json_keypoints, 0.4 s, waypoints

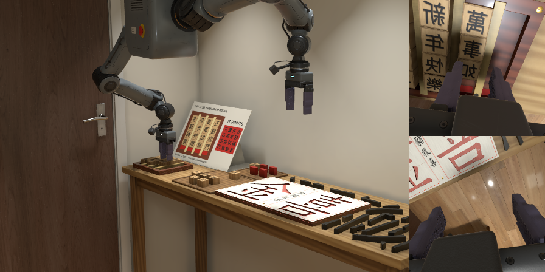R 324 -398 381, 0 0 -100, 0 -100 0, 94. L 179 468 59, 0 0 -100, 25 -97 0, 39. Base. Camera -797 -2146 692, 40 90 -19, 91 -41 -2
{"right": {"points": [324.3, -397.9, 501.2, 324.3, -340.8, 381.2, 324.2, -454.8, 381.2]}, "left": {"points": [179.0, 468.5, 179.1, 186.5, 439.9, 59.1, 171.9, 497.0, 59.1]}, "base": [0.0, 0.0, 0.000]}

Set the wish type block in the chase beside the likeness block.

{"right": {"points": [324.6, -398.6, 500.7, 324.7, -341.6, 380.6, 324.6, -455.6, 380.7]}, "left": {"points": [231.4, 389.9, 189.1, 239.4, 359.0, 69.1, 223.8, 421.0, 69.1]}}
